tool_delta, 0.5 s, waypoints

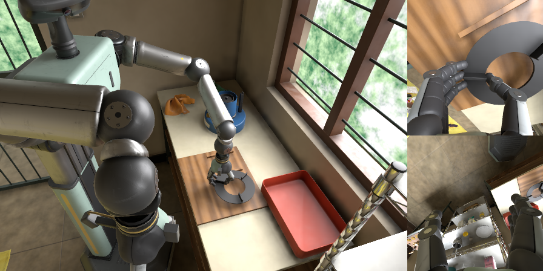R -92 505 207, 0 100 0, 12 0 99, 126, tips 0 -75 145, 23 74 147, 0 74 147, -23 74 147. L 84 1018 785, -1 100 -1, 97 1 -24, 37, tips 0 27 145, 23 -23 146, 0 -27 147, -23 -22 147. Base. Camera 1089, 0 68 73, 100 -1 0

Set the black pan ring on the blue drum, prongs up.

R500500500500500500500 L539488415498500492485t500472489i500513496m500519495r500514496 B500500500
